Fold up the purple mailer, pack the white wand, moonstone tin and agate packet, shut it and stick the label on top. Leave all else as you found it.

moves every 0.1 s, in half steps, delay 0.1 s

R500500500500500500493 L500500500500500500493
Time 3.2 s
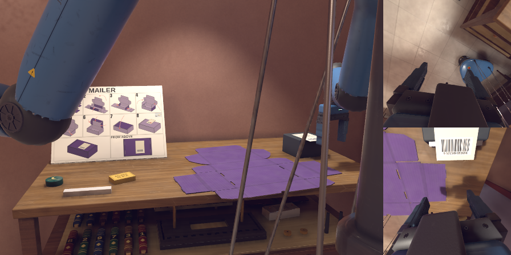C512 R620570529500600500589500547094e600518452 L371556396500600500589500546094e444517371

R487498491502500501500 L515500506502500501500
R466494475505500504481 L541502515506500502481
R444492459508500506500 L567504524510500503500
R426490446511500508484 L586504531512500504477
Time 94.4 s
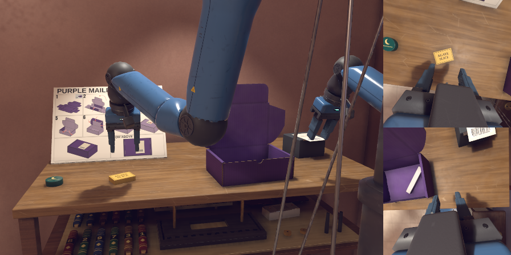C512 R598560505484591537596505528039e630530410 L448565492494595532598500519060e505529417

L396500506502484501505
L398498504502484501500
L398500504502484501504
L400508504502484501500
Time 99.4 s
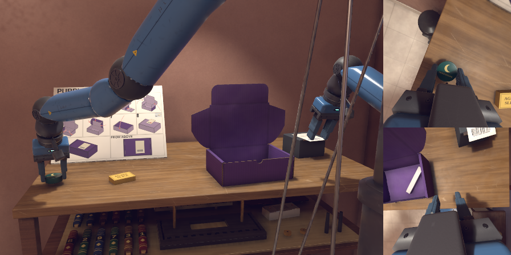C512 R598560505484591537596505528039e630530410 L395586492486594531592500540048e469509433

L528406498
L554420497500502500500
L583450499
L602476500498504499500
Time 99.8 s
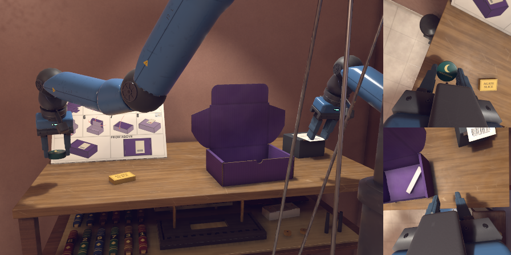C512 R598560505484591537596505528039e630530410 L402567492486594532592501540048e477515429

L607492499
L608498498500504500500
L611502497
L610502499501502498500
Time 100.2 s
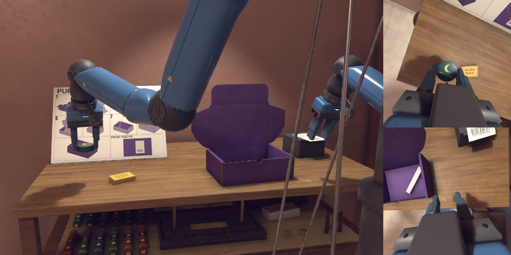C512 R598560505484591537596505528039e630530410 L424563491486594531593501537048e493525423

L608502498501504498500
L608502498
L609502500498504499500
L609500503
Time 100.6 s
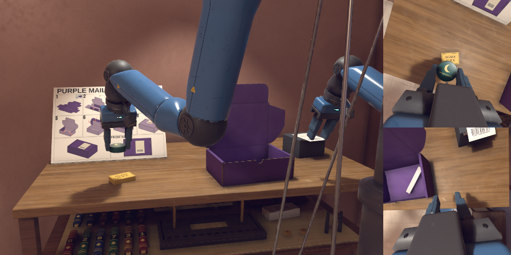C512 R598560505484591537596505528039e630530410 L448564491487594532593501536048e508530415

L608500505501502498500
L608502508501504498500
L607502514
L606500518500504500500
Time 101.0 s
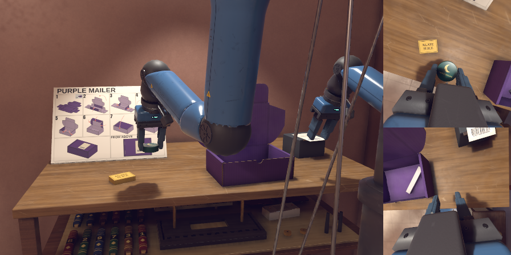C512 R598560505484591537596505528039e630530410 L473564492488594532594501533048e517532406

L605500522
L604500527500504497500
L602500533500504497500
L602500537501504498500
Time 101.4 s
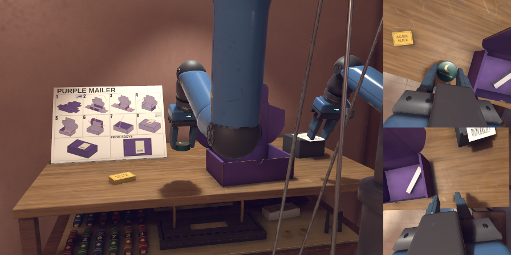C512 R598560505484591537596505528039e630530410 L496564497488594532595501531048e520532403

L600502543
L596500548500504500500
L595500550
L597500551500504497500
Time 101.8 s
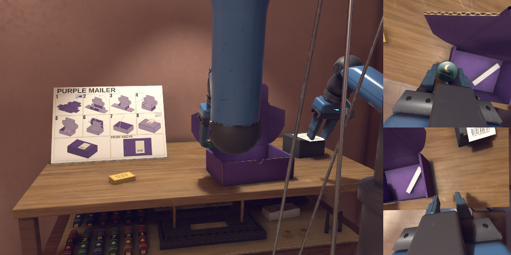C512 R598560505484591537596505528039e630530410 L518564506489594533596501529048e521532410

L594500551
L589502548501504498500
L559512531
L525520513
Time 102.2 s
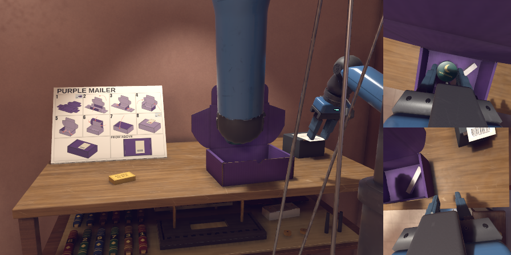C512 R598560505484591537596505528039e630530410 L539565517490594533596501527048e526529423

L505516504
hold
hold
hold
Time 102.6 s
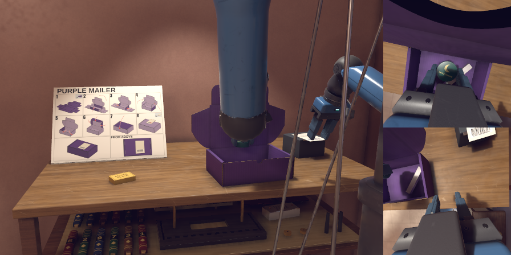C512 R598560505484591537596505528039e630530410 L542568519491594533596500526048e527529424

L500536500
L500572500
L498582499
L498576499
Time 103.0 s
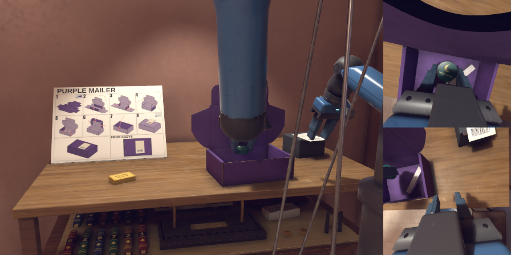C512 R599560505484591537596505528039e630530410 L542576519491594533596500526048e527529423

L500560497
L501542498500500500516
L501522498
hold
